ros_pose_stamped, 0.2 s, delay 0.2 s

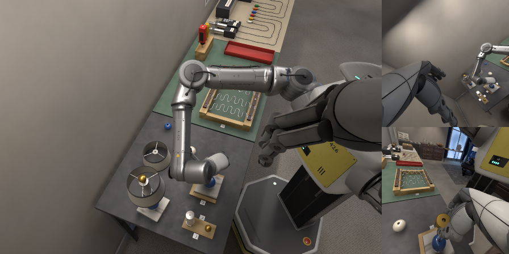R 443 -154 978, 5 -36 -93, -99 -14 1, 24, tips 14 21 134, 16 74 135, 7 48 67, -11 46 60. L 485 204 1665, 0 1 -100, -70 71 0, 104, tips 9 10 133, 25 -112 135, 6 -113 135, -11 -113 131. Base. Camera 666 278 1915, -17 -55 -82, -95 32 -1
right_pose: {position: {x: 0.4431, y: -0.1540, z: 0.9780}, orientation: {x: 0.743, y: -0.643, z: 0.139, w: 0.124}}
right_gripper: {position: 0.0243}
right_thumb: {thumb_x: 0.0137, thumb_y: 0.0207, thumb_z: 0.1340}
right_index: {index_x: 0.0160, index_y: 0.0741, index_z: 0.1353}
right_middle: {middle_x: 0.0069, middle_y: 0.0484, middle_z: 0.0674}
right_ring: {ring_x: -0.0107, ring_y: 0.0462, ring_z: 0.0604}
left_pose: {position: {x: 0.4851, y: 0.2041, z: 1.6649}, orientation: {x: -0.378, y: 0.926, z: 0.003, w: 0.002}}
left_gripper: {position: 0.1037}
left_thumb: {thumb_x: 0.0088, thumb_y: 0.0099, thumb_z: 0.1331}
left_index: {index_x: 0.0249, index_y: -0.1124, index_z: 0.1348}
left_middle: {middle_x: 0.0065, middle_y: -0.1126, middle_z: 0.1353}
left_ring: {ring_x: -0.0114, ring_y: -0.1133, ring_z: 0.1313}
base: {forward: 0.0000, left: 0.0000, turn_left: 0.000}

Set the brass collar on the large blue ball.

right_pose: {position: {x: 0.4490, y: -0.1385, z: 0.9646}, orientation: {x: 0.742, y: -0.644, z: 0.140, w: 0.121}}
right_gripper: {position: 0.0094}
right_thumb: {thumb_x: 0.0147, thumb_y: 0.0397, thumb_z: 0.1300}
right_index: {index_x: 0.0185, index_y: 0.0564, index_z: 0.1305}
right_middle: {middle_x: 0.0069, middle_y: 0.0483, middle_z: 0.0678}
right_ring: {ring_x: -0.0106, ring_y: 0.0454, ring_z: 0.0606}
left_pose: {position: {x: 0.4848, y: 0.2043, z: 1.6650}, orientation: {x: -0.378, y: 0.926, z: 0.003, w: 0.002}}
